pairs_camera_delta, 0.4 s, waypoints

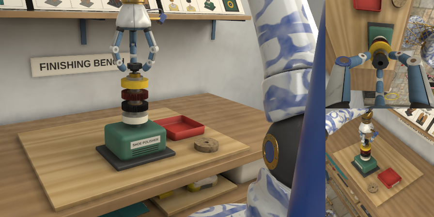R -75 -114 784, -1 95 30, 13 30 -94, 48, tips 0 -32 146, 28 16 147, -28 16 147. Base. Camera 393, 2 -95 -30

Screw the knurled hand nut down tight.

position x=+0 y=-1 z=+0 rotation rx=-0.1 ry=+4.0 rz=+1.3 grip=-28 thumb thumb_x=+0 thumb_y=+14 thumb_z=+1 index index_x=-13 index_y=-7 index_z=+0 middle middle_x=+13 middle_y=-7 middle_z=+0 | base forward=+0 left=+0 turn_left=+0.0
